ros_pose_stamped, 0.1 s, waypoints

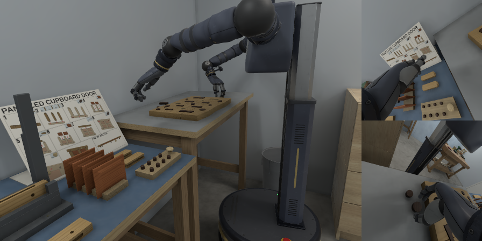R 308 -324 873, -3 3 -100, -71 70 5, 42, tips 15 18 124, 24 75 126, 7 74 126, -10 40 66, -21 39 60. L 466 385 973, 0 0 -100, -100 0 0, 0, tips 64 -96 80, 23 -81 105, 5 -84 111, -13 -78 106, -32 -69 91. Base. Camera 92 1173 1133, 30 -91 -27, -95 -30 -5
right_pose: {position: {x: 0.3082, y: -0.3239, z: 0.8731}, orientation: {x: 0.384, y: -0.923, z: -0.021, w: 0.010}}
right_gripper: {position: 0.0418}
right_thumb: {thumb_x: 0.0148, thumb_y: 0.0177, thumb_z: 0.1243}
right_index: {index_x: 0.0240, index_y: 0.0745, index_z: 0.1255}
right_middle: {middle_x: 0.0067, middle_y: 0.0745, middle_z: 0.1257}
right_ring: {ring_x: -0.0100, ring_y: 0.0399, ring_z: 0.0663}
right_little: {little_x: -0.0210, little_y: 0.0394, little_z: 0.0598}
left_pose: {position: {x: 0.4665, y: 0.3848, z: 0.9728}, orientation: {x: -0.707, y: 0.708, z: 0.000, w: 0.002}}
left_gripper: {position: 0.0000}
left_thumb: {thumb_x: 0.0642, thumb_y: -0.0960, thumb_z: 0.0797}
left_index: {index_x: 0.0232, index_y: -0.0806, index_z: 0.1048}
left_middle: {middle_x: 0.0045, middle_y: -0.0842, middle_z: 0.1108}
left_ring: {ring_x: -0.0134, ring_y: -0.0780, ring_z: 0.1059}
left_little: {little_x: -0.0315, little_y: -0.0686, little_z: 0.0911}
base: {forward: 0.0000, left: 0.0000, turn_left: 0.000}

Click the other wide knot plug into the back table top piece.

right_pose: {position: {x: 0.3082, y: -0.3239, z: 0.8591}, orientation: {x: 0.384, y: -0.923, z: -0.021, w: 0.009}}
right_gripper: {position: 0.0252}
right_thumb: {thumb_x: 0.0148, thumb_y: 0.0288, thumb_z: 0.1243}
right_index: {index_x: 0.0239, index_y: 0.0685, index_z: 0.1255}
right_middle: {middle_x: 0.0067, middle_y: 0.0685, middle_z: 0.1257}
right_ring: {ring_x: -0.0100, ring_y: 0.0401, ring_z: 0.0656}
right_little: {little_x: -0.0208, little_y: 0.0394, little_z: 0.0598}
left_pose: {position: {x: 0.4673, y: 0.3842, z: 0.9717}, orientation: {x: -0.707, y: 0.708, z: 0.000, w: 0.002}}
left_thumb: {thumb_x: 0.0636, thumb_y: -0.0965, thumb_z: 0.0792}
left_index: {index_x: 0.0233, index_y: -0.0805, index_z: 0.1048}
left_ring: {ring_x: -0.0134, ring_y: -0.0779, ring_z: 0.1059}
left_little: {little_x: -0.0316, little_y: -0.0692, little_z: 0.0917}
base: {forward: -0.0001, left: 0.0000, turn_left: 0.000}
